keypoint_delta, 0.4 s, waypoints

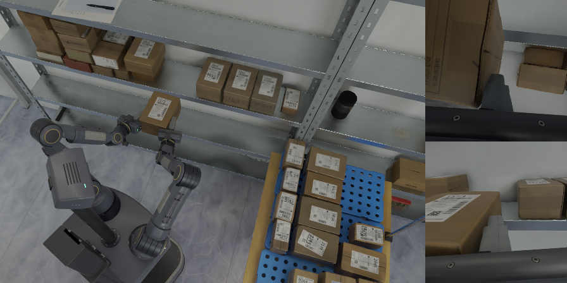R -164 1453 932, 15 -3 99, 99 -1 -15, 0. L -332 1447 954, 44 35 83, -89 7 45, 0. Base. Camera 2583, 2 87 49, 100 -2 0

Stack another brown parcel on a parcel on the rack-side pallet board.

R486498501486496500495496501 L510499498504497500511497494 B504500494
